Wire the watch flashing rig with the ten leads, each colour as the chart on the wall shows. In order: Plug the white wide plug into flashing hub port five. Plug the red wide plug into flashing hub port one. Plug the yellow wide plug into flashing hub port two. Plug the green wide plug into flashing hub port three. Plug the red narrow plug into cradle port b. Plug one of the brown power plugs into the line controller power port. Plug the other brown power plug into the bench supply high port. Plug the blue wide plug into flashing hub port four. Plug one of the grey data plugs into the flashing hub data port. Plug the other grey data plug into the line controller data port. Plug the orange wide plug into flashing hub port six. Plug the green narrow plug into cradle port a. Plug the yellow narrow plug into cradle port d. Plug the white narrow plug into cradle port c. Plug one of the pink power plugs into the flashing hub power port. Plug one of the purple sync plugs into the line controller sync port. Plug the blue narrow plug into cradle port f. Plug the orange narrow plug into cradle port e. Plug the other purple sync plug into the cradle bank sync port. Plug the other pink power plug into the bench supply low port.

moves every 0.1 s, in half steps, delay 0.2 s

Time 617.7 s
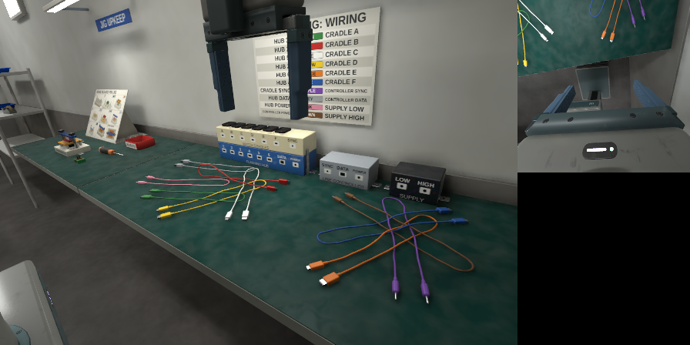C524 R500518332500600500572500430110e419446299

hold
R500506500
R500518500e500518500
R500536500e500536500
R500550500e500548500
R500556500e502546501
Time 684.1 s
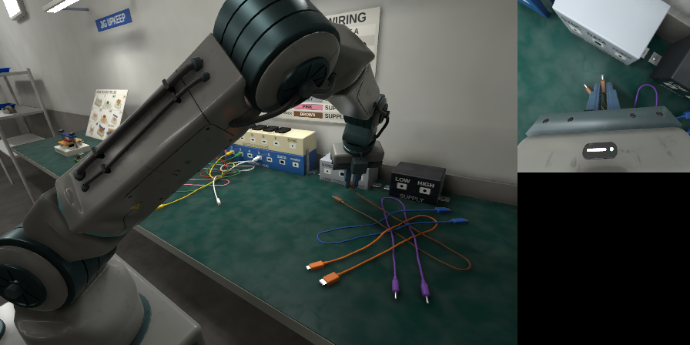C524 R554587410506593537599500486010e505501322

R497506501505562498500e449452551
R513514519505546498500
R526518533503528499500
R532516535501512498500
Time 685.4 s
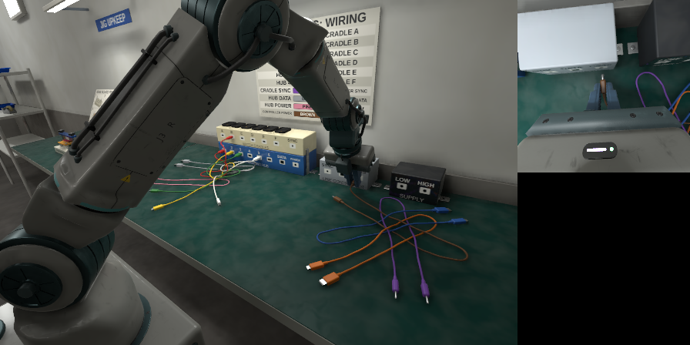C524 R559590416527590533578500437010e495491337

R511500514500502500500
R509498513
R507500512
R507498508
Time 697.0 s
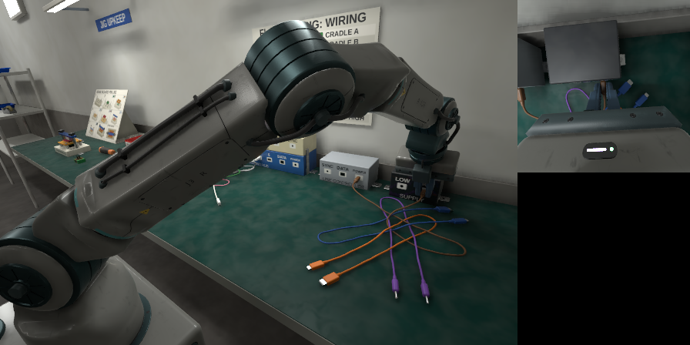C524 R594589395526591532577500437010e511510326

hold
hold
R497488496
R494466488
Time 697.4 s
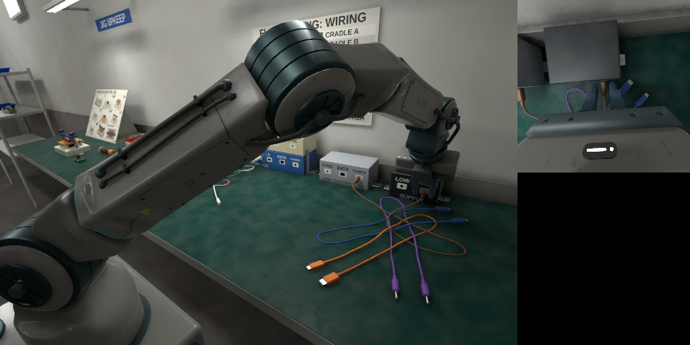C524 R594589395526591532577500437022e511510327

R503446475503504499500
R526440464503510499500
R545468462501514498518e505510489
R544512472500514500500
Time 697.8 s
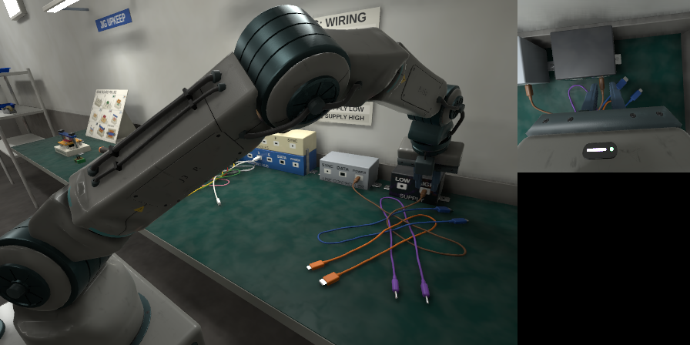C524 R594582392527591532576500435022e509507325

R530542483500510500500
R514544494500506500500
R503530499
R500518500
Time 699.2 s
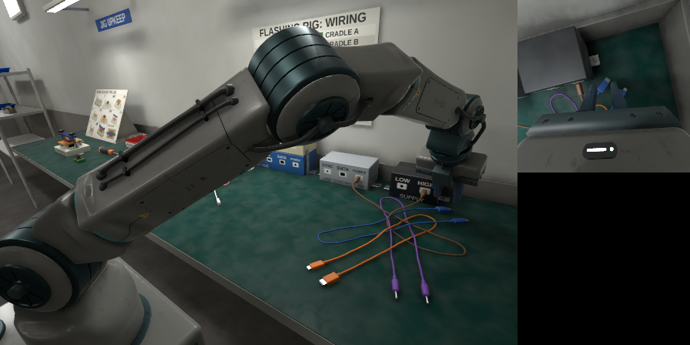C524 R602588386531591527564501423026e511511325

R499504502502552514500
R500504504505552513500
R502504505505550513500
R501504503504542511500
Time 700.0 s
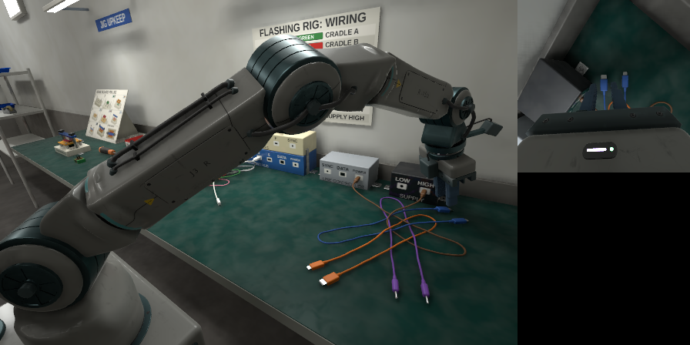C524 R601589386527596512505511401026e510512338

hold
hold
R501508498499498502500
R499514497501496503500
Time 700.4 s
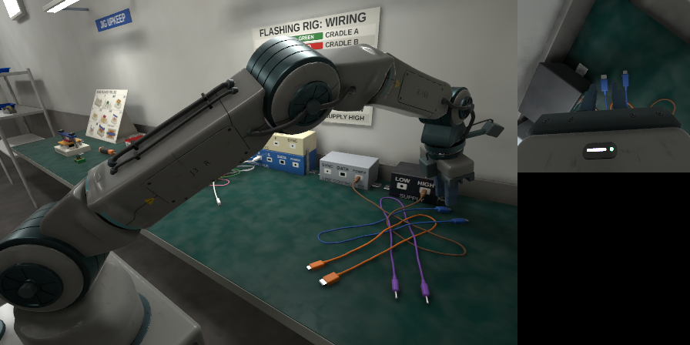C524 R601589386527596512501512401026e510512339

R501522498
R501522498
R500522500
R500518500
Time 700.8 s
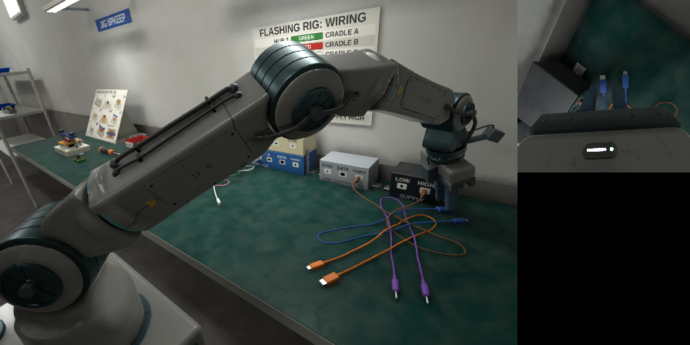C524 R602592386525596513503513401026e511513338

R500514500
R500512500498500499500
R499510497493500501500
R499506497487500500474
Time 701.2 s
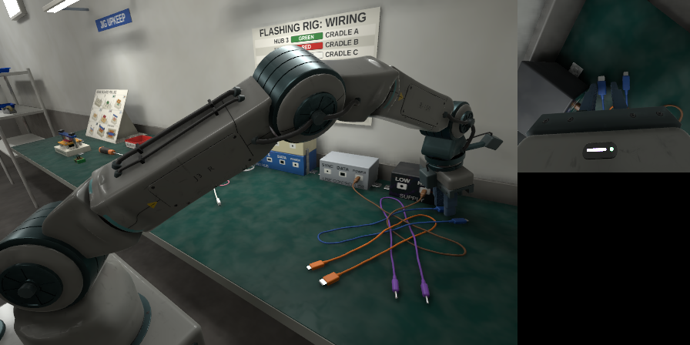C524 R602596386526596513503513401026e512515338

R500504496483500498500
R500504496483500498500
R500502496489500499500
R501502498
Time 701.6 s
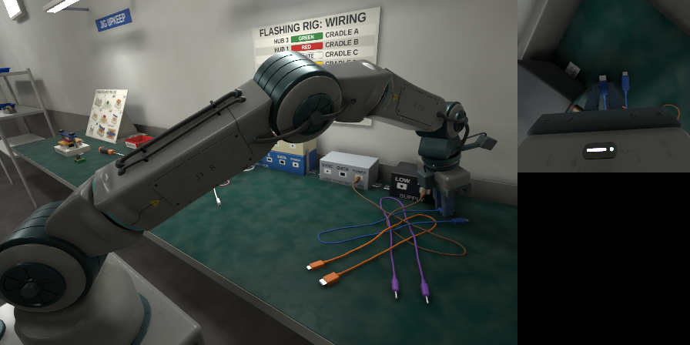C524 R601597385526596504503503400015e511516342

hold
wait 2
R498472495
R490444489e488466483
R471422468500498500500e472432462
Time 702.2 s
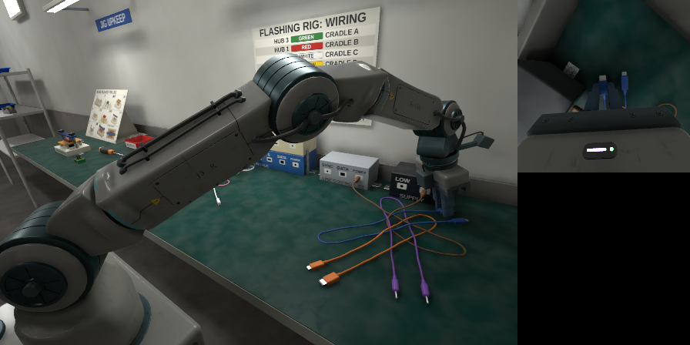C524 R601597385526597501503500400015e511517344

R445426453500494500500e454408447
R415444470499488497500e437396452
R392466503499484497500e428402470
R382486537499482497500
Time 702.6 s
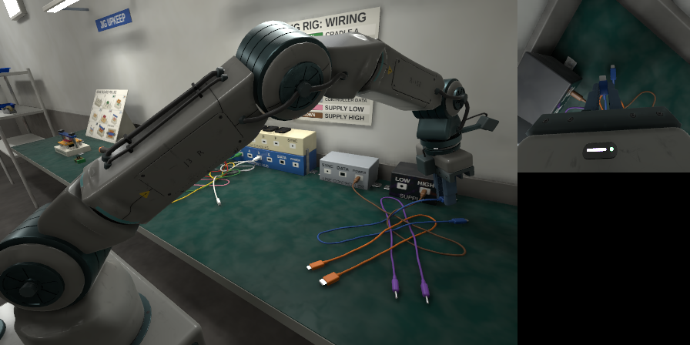C524 R596585379526596501505500400015e506505337

R385496554501480498500
R387502563501480498500
R388502566501480498500
R388500566501480498500
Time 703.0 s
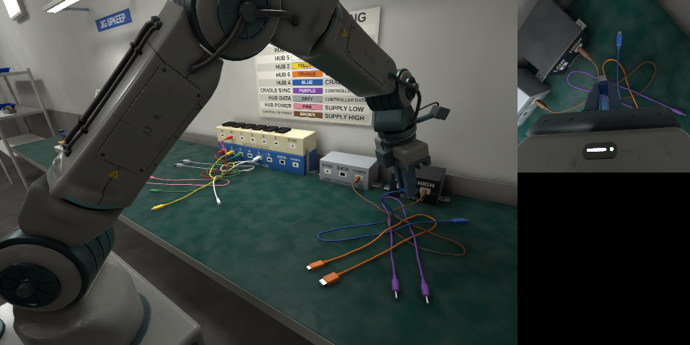C524 R574580384529596505517500401015e492487335

R389500564502480496500e450468516
R391502565502480496500
R390502567502480496500
R390502567501480498500
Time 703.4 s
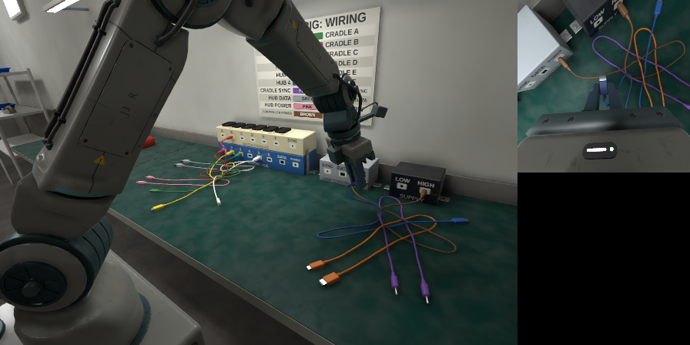C524 R552580398530595510530500405015e480479338

R388500566501480498500
R389500564501480498500
R388500566502480496500e461488521
R390502567504480497500
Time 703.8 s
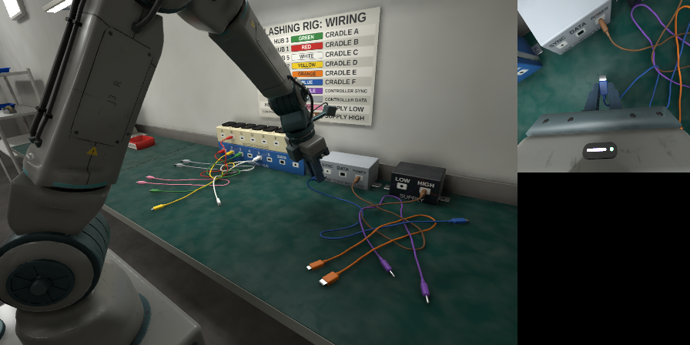C524 R530580411531594515543500410015e471474343

R391502565503480499500
R389502564503480499500
R388502566504480497500
R389502569504480497500
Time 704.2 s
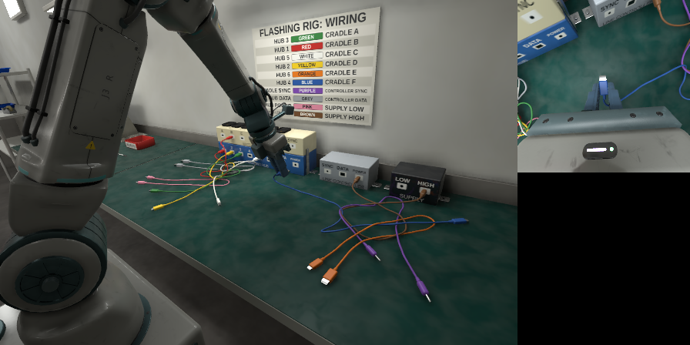C524 R508581425530593520556500417015e463472348

R392500572502480496500
R403502582501482498500e488514548
R414504592504480497500e497524556
R438508606505482498500e510536567
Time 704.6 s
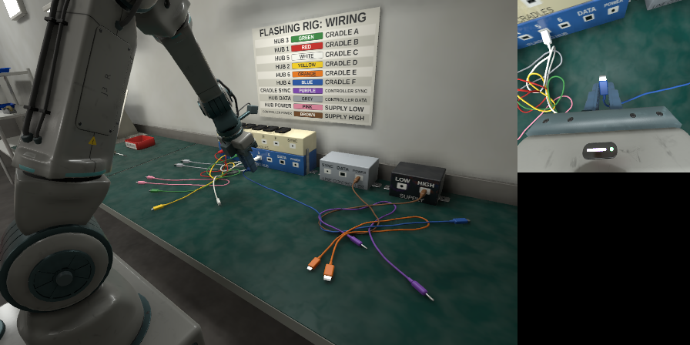C524 R486581439529592526567500425015e456472355

R459510618505484498500
R488520618503488499500
R509528611
R527534586
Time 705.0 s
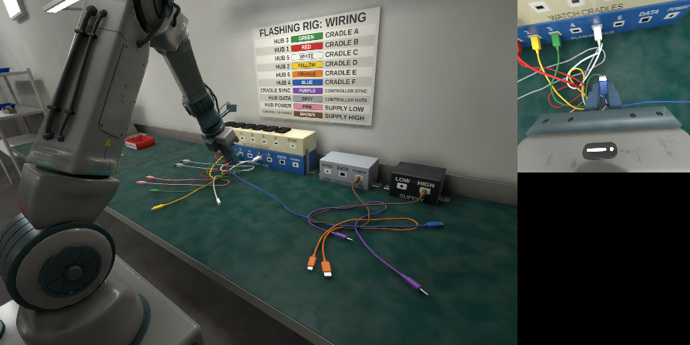C524 R473582460527591531575500434015e457479368

R534532563
R533522538
R522508524
R512500512
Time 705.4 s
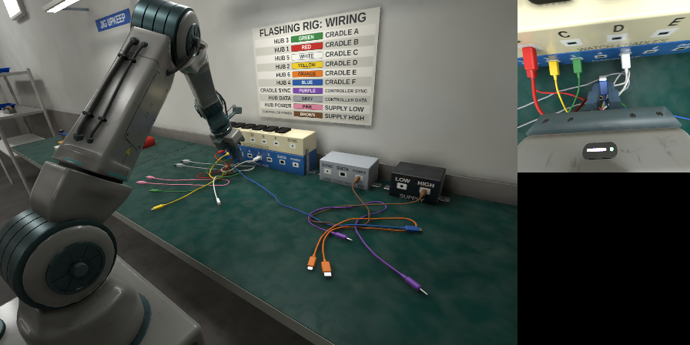C524 R476589478526591532577500436015e462491382

R507498508
R503500504500498500500
hold
hold
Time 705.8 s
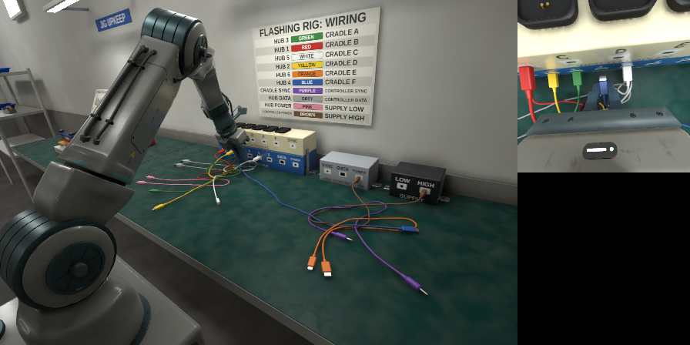C524 R479590481527591532577500436015e464494384

R505502507496500503500
R509504513494498504500
R513504515496498505500
R511500514
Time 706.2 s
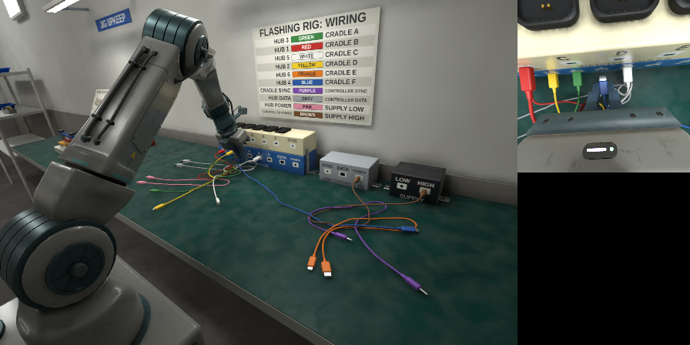C524 R480590482526591532578500437015e464495385

R510498511
R511498514
R511498514
R511498514504500497500
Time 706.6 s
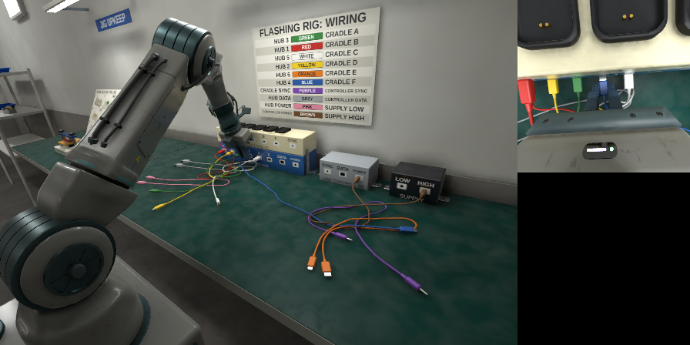C524 R481591484523593529578500438015e467499387

hold
hold
R503500504503500499500
R496500494501500498500
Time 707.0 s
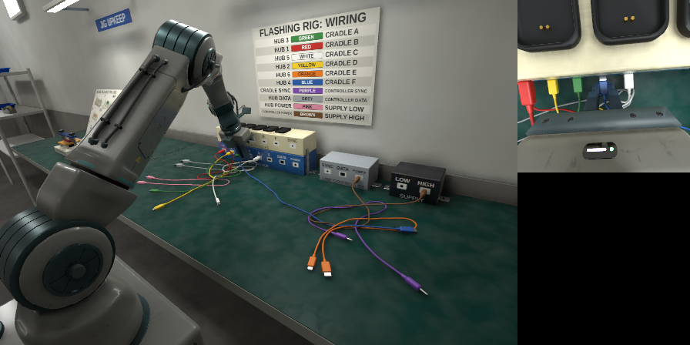C524 R481590484523593528578499437015e467499387

R493498492503500499500
R494496495505498498500
R503496504
R509498509
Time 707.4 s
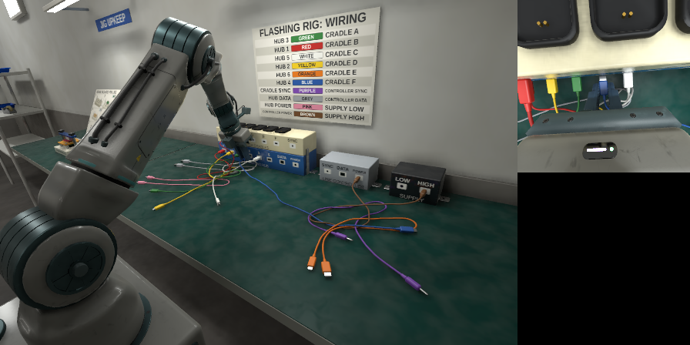C524 R481590483524593528578500437015e466498386

R510500511
R508498511
hold
R505502507
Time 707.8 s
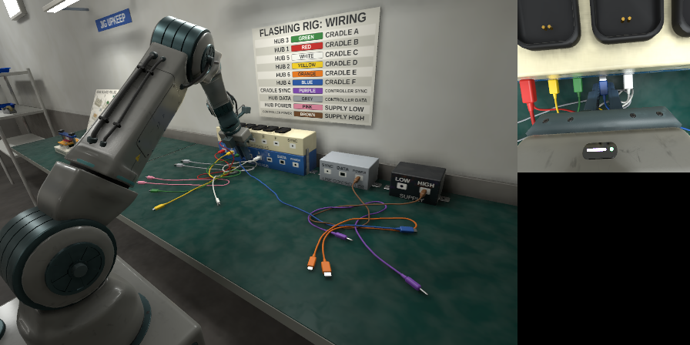C524 R481590484524592530578500437015e466498386

hold
hold
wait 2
R507502508
R510502511
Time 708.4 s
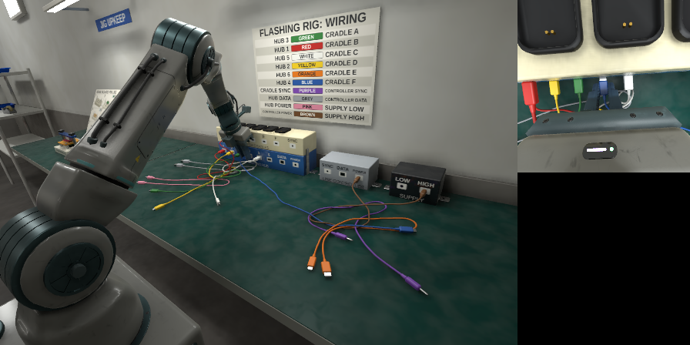C524 R481590484524593529578500438015e466498387

R514502518504500497500
R519502525
Re510514507
R511502514
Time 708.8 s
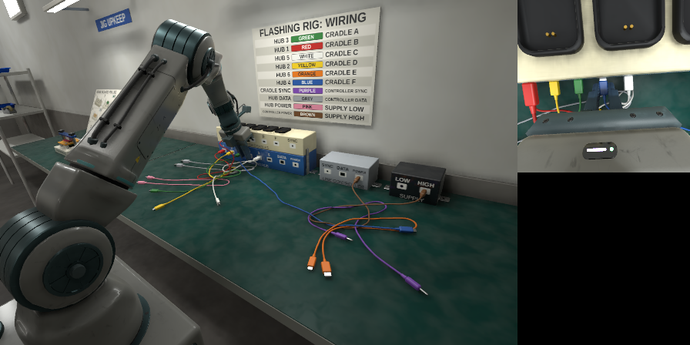C524 R482590485524593529578499437015e466499387

R505502507
R500502500503500499500
R499502497
hold
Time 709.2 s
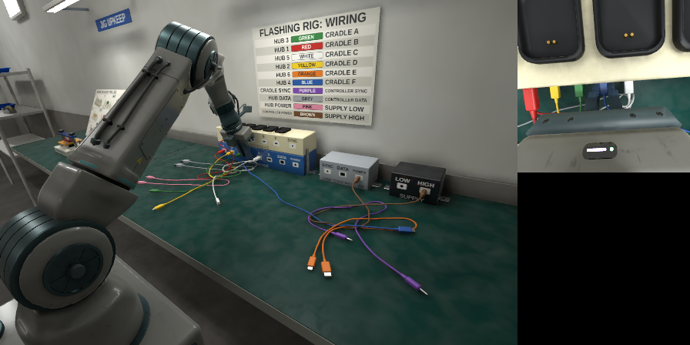C524 R482590486524592530578500437015e467500388

hold
hold
R501502498499500502512
hold
hold
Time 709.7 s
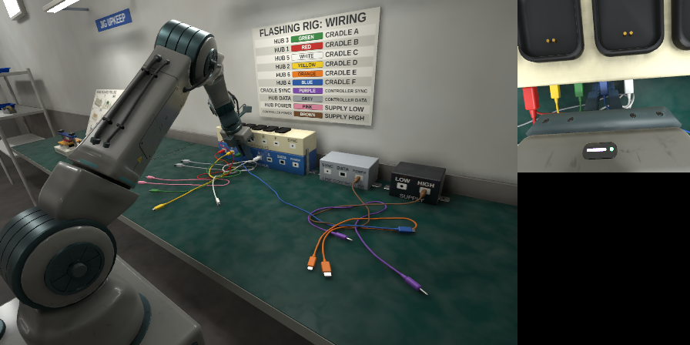C524 R482590485524592530578500437015e467499387

hold
R496494498
R490474489
R482448478500498500500
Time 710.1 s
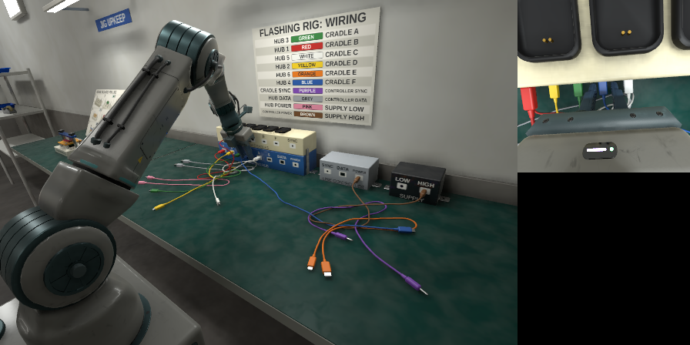C524 R482590485524592530578500437027e468499387

R474424467501488498500
R467412462501476498500
R461412457501458498500
R455422456500442500500
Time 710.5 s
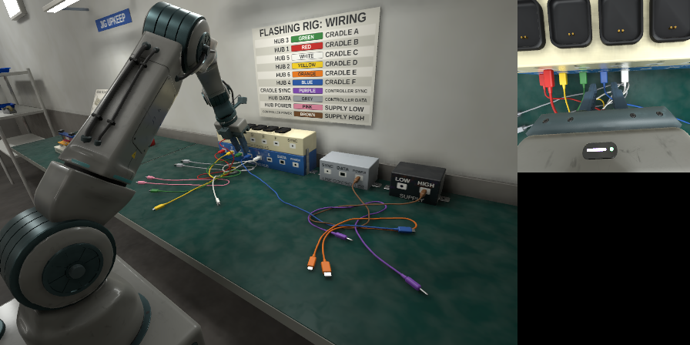C524 R478579481523592531581500442027e466493382

R438450468500432500500e527476444
R421480489500428500500e531500473
R408508520500428500500e534528512
R409522545500430500500e536552544
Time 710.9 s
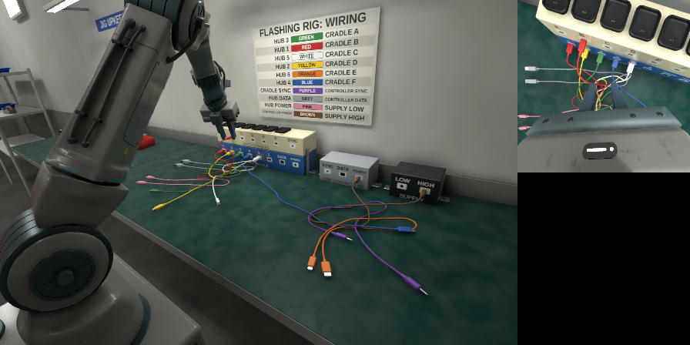C524 R467565473509592538597500478027e467483368

R411528561502430501500
R415528566502430501500
R415526566502430501500
R416526564502430501500
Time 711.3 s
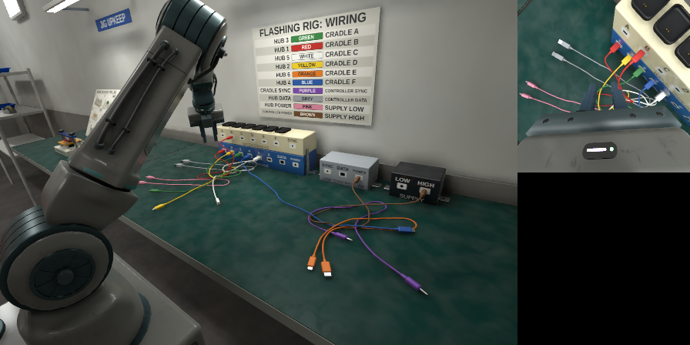C524 R450570483490592538596500527027e474492375

R416526564504430502500
R419528563504430502500
R425534559504432502500
R430542553502440501500
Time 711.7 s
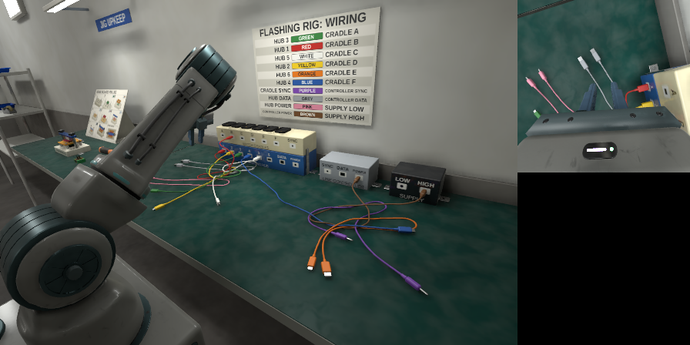C524 R433575496472591530572500569027e474510391

R443552544502456501500
R458556533502474501500
R478550518502488501500
R492536507
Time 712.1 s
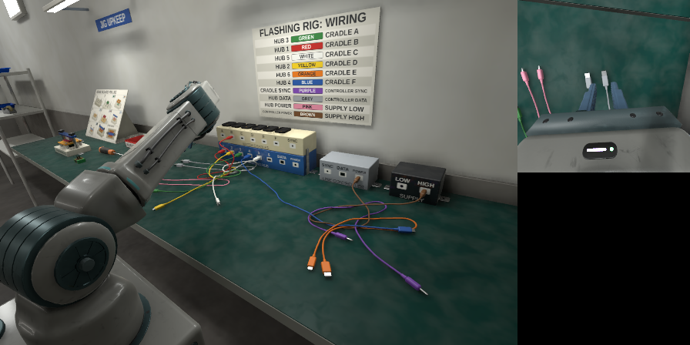C524 R420584506462591517542500591027e460529407

R499520502
R500510500
R500504500
hold
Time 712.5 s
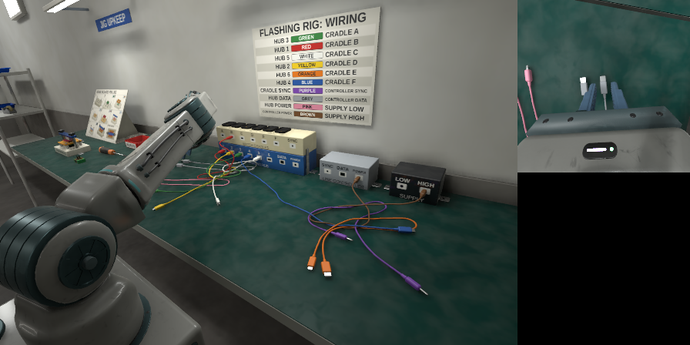C524 R418591507461590517539500592027e456535411

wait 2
R501502498
R503506499
R503508499e507510499
R503510499
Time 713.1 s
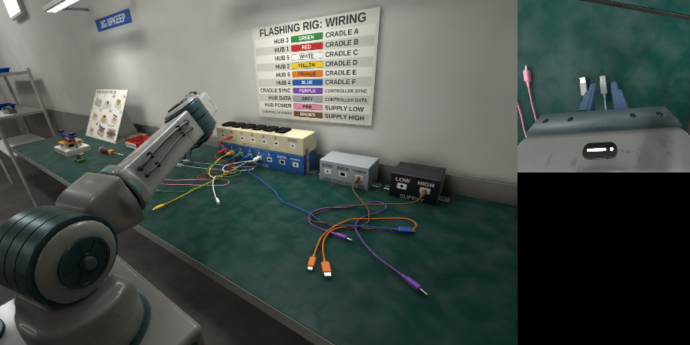C524 R418592507461590517539500592027e456535410

R501510498500498500500
R503510499
R500510500
R500512500
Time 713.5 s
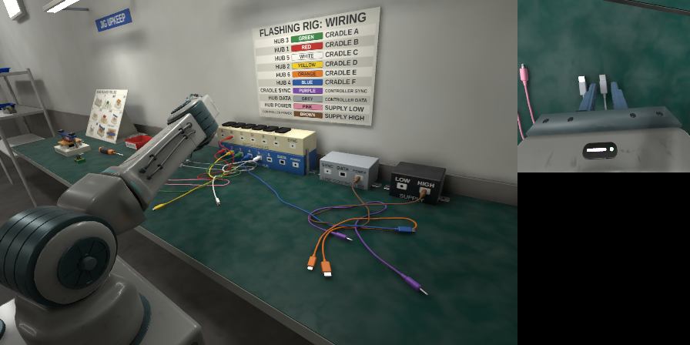C524 R418594507461591517539500592027e458537411

R500512500
R500512500
R502512501
R500512500
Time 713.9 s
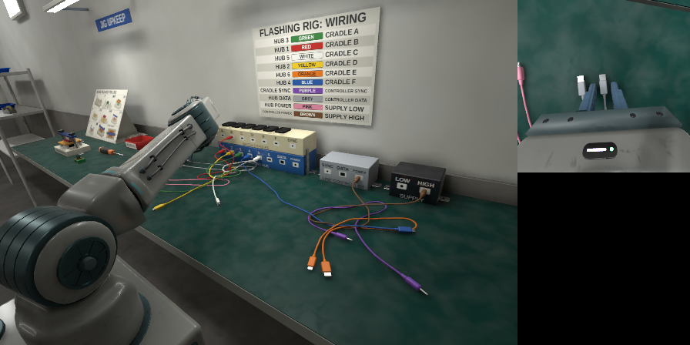C524 R418596507461591516538500592027e458538411

R500512500
R500500500
hold
hold
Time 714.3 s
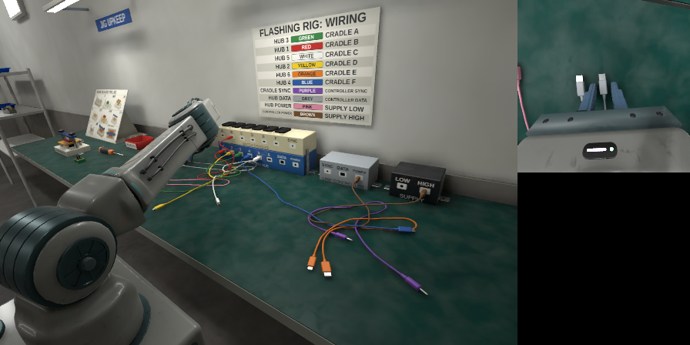C524 R418597507461590517538500592027e458539411

hold
hold
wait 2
R501500498500500500473
hold
